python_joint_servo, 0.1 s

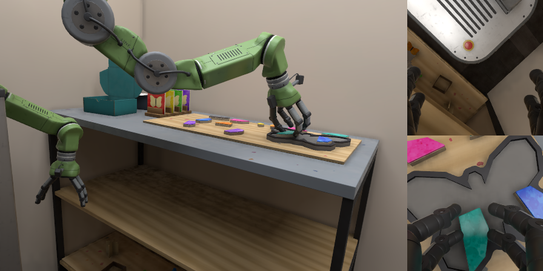R joints 37 3 39 69 35 -97 105, 552 -516 908, 46 -21 -86, -37 -93 3, 31, tips 18 -24 147, 18 24 147, -18 23 146, -18 -23 146. L joints -19 -40 28 71 160 79 131, 175 151 585, -14 0 -99, -70 71 10, 126, tips 18 74 147, 18 -74 147, -18 -74 147, -18 74 147. Torso joints 735. Base. Camera -277 -783 1058, 79 57 -22, 59 -80 5
right.servo_j([0.637, 0.046, 0.677, 1.211, 0.619, -1.700, 1.830])
right.gripper.move(0.031)
right.move_thumb(0.018, -0.024, 0.147)
right.move_index(0.018, 0.024, 0.147)
right.move_middle(-0.018, 0.023, 0.146)
right.move_ring(-0.018, -0.023, 0.146)
left.servo_j([-0.338, -0.698, 0.493, 1.242, 2.800, 1.383, 2.278])
left.gripper.move(0.126)
left.move_thumb(0.018, 0.074, 0.147)
left.move_index(0.018, -0.074, 0.147)
left.move_middle(-0.018, -0.074, 0.147)
left.move_ring(-0.018, 0.074, 0.147)
torso.move(0.735)
base.move(0.000, 0.000, 0.000)

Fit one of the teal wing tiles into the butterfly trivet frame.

right.servo_j([0.638, 0.047, 0.676, 1.210, 0.620, -1.698, 1.829])
right.gripper.move(0.043)
right.move_thumb(0.018, -0.031, 0.147)
right.move_index(0.018, 0.032, 0.147)
right.move_middle(-0.018, 0.022, 0.145)
right.move_ring(-0.018, -0.021, 0.145)
left.servo_j([-0.339, -0.698, 0.493, 1.242, 2.800, 1.383, 2.280])
